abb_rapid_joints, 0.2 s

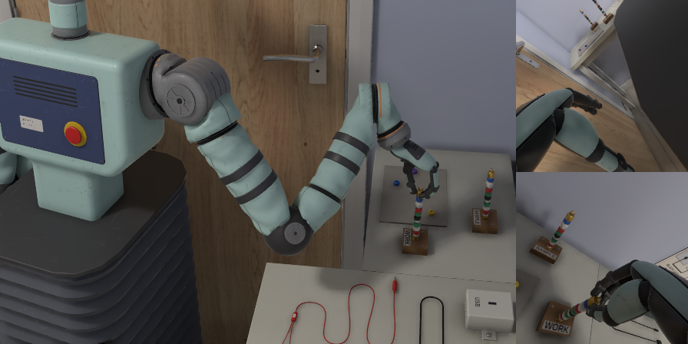R joints -3 33 43 121 66 -155 124, 242 -605 135, 0 0 -100, -13 -99 0, 9, tips 13 29 104, 21 52 106, 5 48 105. L joints -8 -2 -24 144 66 -130 10, 249 60 81, 0 0 -100, -42 91 0, 81, tips 13 10 103, 18 -89 104, 3 -90 105. Torso joints 254. Base. Camera -1062 -901 1102, 74 36 -57, 42 -91 -4
T_ROB_R: MoveAbsJ [-3.0,32.8,42.8,120.8,65.6,-155.0,123.6], vmax, fine, tool0;
T_ROB_R: g_MoveTo 8.7;
T_ROB_R: Set_thumb [13.3,28.7,104.5];
T_ROB_R: Set_index [20.6,51.6,105.7];
T_ROB_R: Set_middle [5.4,48.3,104.9];
T_ROB_L: MoveAbsJ [-8.1,-1.8,-24.3,143.7,66.4,-130.2,10.4], vmax, fine, tool0;
T_ROB_L: g_MoveTo 80.6;
T_ROB_L: Set_thumb [12.8,10.4,103.3];
T_ROB_L: Set_index [17.8,-89.1,104.3];
T_ROB_L: Set_middle [3.4,-89.5,105.2];
Set_torso [254.4];
Set_base [0.0,0.0,0.0];

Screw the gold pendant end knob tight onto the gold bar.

T_ROB_R: MoveAbsJ [-13.3,38.4,42.1,123.0,64.8,-134.8,108.0], vmax, fine, tool0;
T_ROB_R: g_MoveTo 12.7;
T_ROB_R: Set_thumb [12.4,27.2,104.4];
T_ROB_R: Set_index [20.4,53.1,105.6];
T_ROB_R: Set_middle [5.4,51.3,104.9];
T_ROB_L: MoveAbsJ [-8.2,-1.8,-24.4,143.8,66.3,-130.1,10.4], vmax, fine, tool0;
T_ROB_L: Set_thumb [12.7,10.3,103.3];
Set_base [-0.1,0.0,0.0];
